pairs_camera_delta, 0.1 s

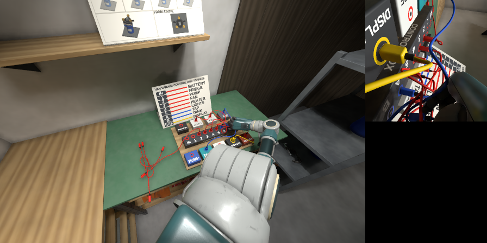R 313 5 793, -18 -29 94, -98 10 -15, 0, tips 15 36 125, 16 56 127, 6 45 63, -11 42 57, -22 41 51. Base. Head -54 49. Camera 1522, 0 -65 -76

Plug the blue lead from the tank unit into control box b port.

position x=+0 y=-1 z=+1 rotation rx=-2.8 ry=-0.5 rz=-1.6 thumb thumb_x=+3 thumb_y=+28 thumb_z=-12 index index_x=+6 index_y=-29 index_z=-14 middle middle_x=+0 middle_y=-1 middle_z=+0 ring ring_x=+0 ring_y=+0 ring_z=+0 little little_x=+1 little_y=-1 little_z=+1 | base forward=+0 left=+0 turn_left=+0.0
